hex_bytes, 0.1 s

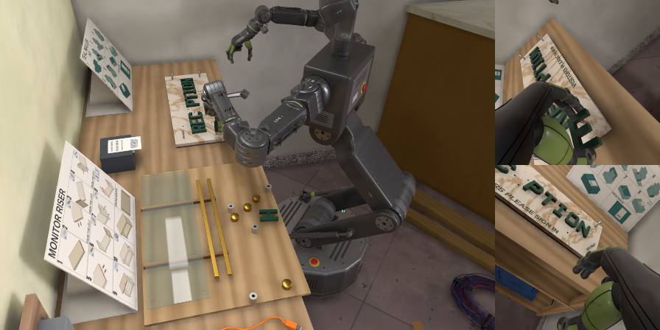R -21 873 1781, 0 100 0, -98 0 -22, 66, tips 15 6 124, 24 87 126, 6 88 125, -10 40 66, -21 39 60. L -93 894 1287, 1 100 -2, 12 -2 -99, 52, tips 15 -12 124, 24 -79 125, 6 -79 125, -10 -43 56, -22 -41 51. Base. Camera 984, 1 65 76, 100 -1 0

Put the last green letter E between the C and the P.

7E97D77F98008008004EF8008008008008008008008008008008008008008008007C37297F87FB80964F9CA800800800800800800800800800800800800800800800800800800
